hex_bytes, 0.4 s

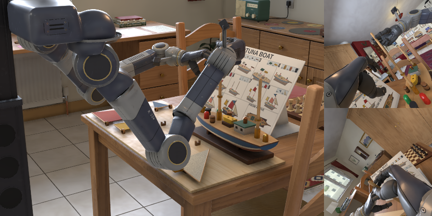R 195 302 1542, -36 1 93, 93 0 36, 5, tips 15 36 124, 23 56 125, 7 56 125, -10 43 56, -22 42 51. L 180 434 1630, 64 64 -42, -54 77 35, 56, tips 15 -11 124, 24 -82 125, 7 -83 125, -10 -40 66, -22 -39 60. Base. Camera 651, 0 32 95, 100 1 0

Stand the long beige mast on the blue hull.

7AC7F97E28018197FAFFF8008008008008008008008008008008008008008008008008008008008008006AB800800800800800800800800800800800800800800800800800800
